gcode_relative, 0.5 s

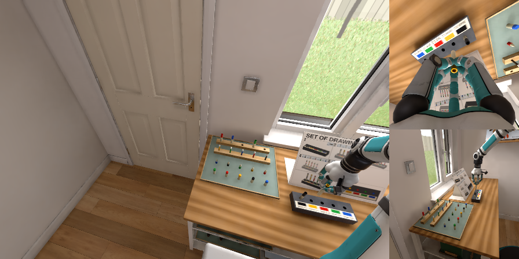R 524 -234 180, 2 0 -100, 99 15 2, 8, tips 0 -13 146, 11 -4 147, 7 9 147, -7 10 146, -11 -4 147. Base. Camera 22 209 845, 70 21 -68, 28 -96 0

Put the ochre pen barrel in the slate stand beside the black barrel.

G91 G1 X0.6 Y1.5 Z-33.2 A0.0 B0.0 C0.0 S0.0
